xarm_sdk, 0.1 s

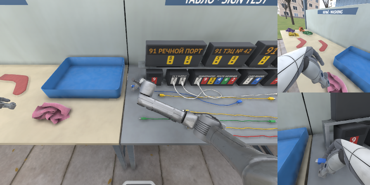R 750 34 854, 28 58 -76, 90 -43 1, 4, tips 17 35 122, 19 63 123, 7 48 69, -11 45 61. L 452 559 1042, 58 -27 -77, -42 -91 0, 15, tips 16 -29 122, 18 -73 124, 7 -47 80, -11 -43 72. Base. Head 0 46. Camera 135 3 1434, 69 0 -72, 0 -100 0
right.set_servo_cartesian([749.7, 34.1, 854.2, 179.5, -40.2, 64.7])
right.set_gripper_position(29)
right.move_thumb(17.2, 35.3, 121.8)
right.move_index(18.8, 62.5, 122.8)
right.move_middle(7.3, 47.7, 68.6)
right.move_ring(-10.7, 45.4, 60.9)
left.set_servo_cartesian([451.6, 559.1, 1042.0, -180.0, -40.0, -24.9])
left.set_gripper_position(120)
left.move_thumb(16.1, -29.0, 122.2)
left.move_index(17.9, -72.6, 124.1)
left.move_middle(6.5, -47.0, 80.0)
left.move_ring(-10.6, -43.2, 71.5)
base.move(0.0, 0.0, 0.0)
head.move(-0.1, 45.9)

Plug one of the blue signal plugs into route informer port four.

right.set_servo_cartesian([733.5, 17.2, 877.0, 179.8, -40.0, 62.8])
right.set_gripper_position(0)
right.move_thumb(19.2, 55.3, 114.3)
right.move_index(22.5, 44.5, 112.8)
right.move_middle(7.3, 48.7, 67.6)
right.move_ring(-10.7, 47.2, 60.1)
left.set_servo_cartesian([450.9, 559.1, 1042.2, -179.9, -40.0, -24.9])
left.set_gripper_position(119)
left.move_thumb(16.3, -29.0, 122.2)
left.move_index(17.9, -72.6, 124.0)
left.move_middle(6.2, -47.2, 80.1)
left.move_ring(-10.9, -43.8, 71.1)
base.move(0.0, 0.1, 0.0)
